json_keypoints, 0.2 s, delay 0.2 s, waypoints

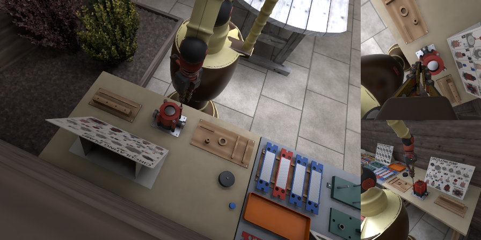R 388 19 1020, 0 -1 -100, 91 -41 0, 4. Base. Camera 827 124 1756, -41 -9 -91, -39 92 8
{"arm": {"points": [388.4, 20.1, 1139.8, 377.0, 24.2, 1019.8, 398.7, 14.4, 1019.8]}, "base": [0.0, 0.0, 0.000]}

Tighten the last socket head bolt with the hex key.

{"arm": {"points": [390.9, 14.0, 1139.3, 389.0, 23.9, 1019.3, 392.2, 4.2, 1019.3]}, "base": [-0.1, -0.1, 0.000]}
